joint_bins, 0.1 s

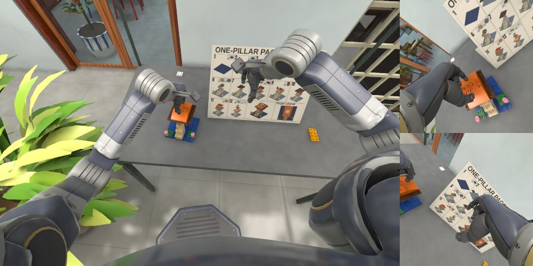R joints 56 71 -72 113 50 -88 45, 493 -213 232, 1 0 -100, 100 1 1, 47, tips 15 4 124, 15 89 125, 6 43 74, -10 40 66, -21 39 60. L joints 14 42 -53 94 20 -84 26, 529 15 135, 1 -1 -100, -94 34 -1, 23, tips 15 -20 124, 15 -73 125, 6 -44 74, -10 -40 66, -22 -39 59. Torso joints 538. Base. Camera 100 -9 643, 51 -6 -86, -12 -99 0

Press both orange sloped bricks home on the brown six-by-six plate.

128 128 128 128 128 128 128 126 128 128 128 128 128 128 128 128 128 128 128 128 128 128 128 128 127 128 127 127 129 128 61 128 128 128 128 128 128 128 128 128 128 128 128 128 128 128 128 128 128 128
